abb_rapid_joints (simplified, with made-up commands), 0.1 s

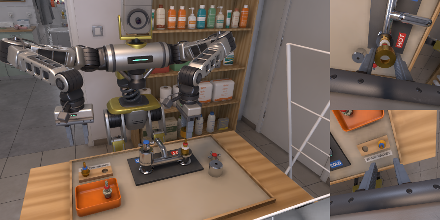R joints 122 59 -124 105 -76 81 -135, 430 -301 995, 0 0 -100, -9 -100 0, 36. L joints 111 16 -115 81 -66 76 144, 491 63 994, 0 0 -100, -100 5 0, 39. Torso joints 413. Base. Camera 1138 -274 1437, -84 33 -44, 35 94 2
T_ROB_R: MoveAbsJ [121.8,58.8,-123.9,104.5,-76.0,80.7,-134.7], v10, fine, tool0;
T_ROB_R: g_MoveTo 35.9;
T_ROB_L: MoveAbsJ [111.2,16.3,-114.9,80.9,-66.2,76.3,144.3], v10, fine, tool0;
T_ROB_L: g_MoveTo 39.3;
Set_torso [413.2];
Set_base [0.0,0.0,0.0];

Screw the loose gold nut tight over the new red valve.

T_ROB_L: MoveAbsJ [110.9,16.4,-115.2,81.2,-66.5,75.8,144.5], v20, fine, tool0;
T_ROB_L: g_MoveTo 29.3;
Set_base [-0.2,0.0,0.0];
